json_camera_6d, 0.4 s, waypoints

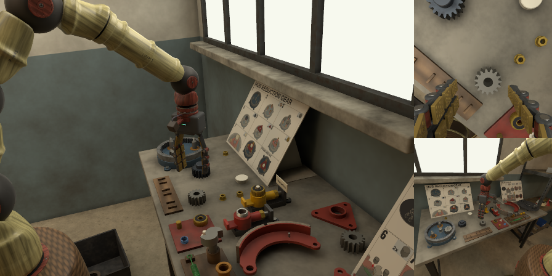R -45 89 1100, 7 92 39, 88 12 -45, 74. Camera 1432, -8 -92 -39
{"arm": {"position": [-0.045, 0.089, 1.100], "rotation": [0.461, -0.378, 0.803, 0.885, 0.124, -0.450], "gripper": 0.074}}

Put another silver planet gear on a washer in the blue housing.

{"arm": {"position": [-0.037, 0.127, 1.102], "rotation": [0.452, -0.371, 0.811, 0.889, 0.115, -0.443], "gripper": 0.074}}
